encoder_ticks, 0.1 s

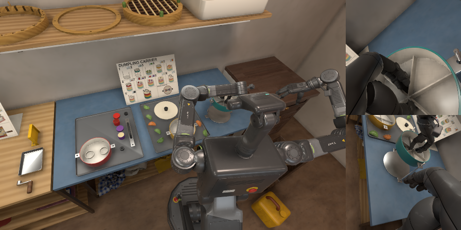R joints 121 85 -92 89 125 -96 -56, 371 -446 271, 0 0 -100, 34 94 0, 96, tips 15 -12 123, 21 106 124, 4 106 125, -13 107 122, -28 104 102. L joints 100 -8 -93 75 60 -92 96, 516 -137 154, 1 0 -100, -97 -22 -1, 25, tips 14 -24 125, 23 -63 126, 6 -65 126, -10 -43 56, -22 -42 51. Torso joints 261. Base. Camera -262 324 985, 62 -10 -78, -9 -99 5
3420,3014,1005,3060,3475,952,1409,96,15,-12,123,21,106,124,4,106,125,-13,107,122,-28,104,102,3191,1953,995,2896,2729,1004,3137,25,14,-24,125,23,-63,126,6,-65,126,-10,-43,56,-22,-42,51,261,0,0,2048

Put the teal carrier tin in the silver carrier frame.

3420,3014,1005,3061,3475,952,1410,96,15,-12,123,21,106,124,4,106,125,-13,107,122,-28,104,102,3191,1959,991,2914,2714,1007,3154,10,16,-47,118,23,-54,123,5,-52,121,-11,-42,56,-22,-42,51,261,0,0,2048
